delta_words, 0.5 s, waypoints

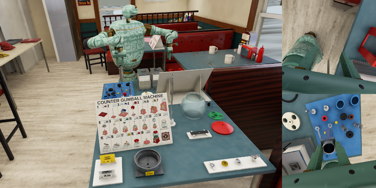R -193 515 1519, 1 100 -1, -99 1 -12, 30. L 269 600 1943, 0 100 0, 12 0 -99, 56. Base. Camera 778, -2 46 89, 100 4 0

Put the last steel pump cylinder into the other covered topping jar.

R right 143 up 54 away 116 tipaway 0 close 30 L right 0 B500500500
